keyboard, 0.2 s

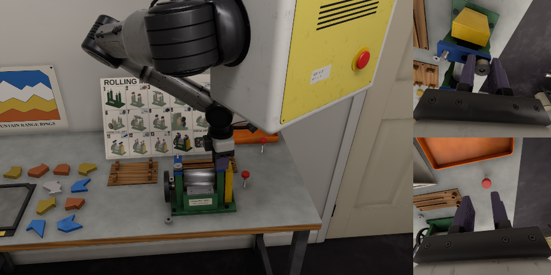R 199 642 1123, 0 100 0, 100 0 8, 30. L 36 649 804, 1 100 0, 23 0 -97, 23. Base. Camera 830, 0 57 82, 100 1 0

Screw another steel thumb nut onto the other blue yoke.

L> z14
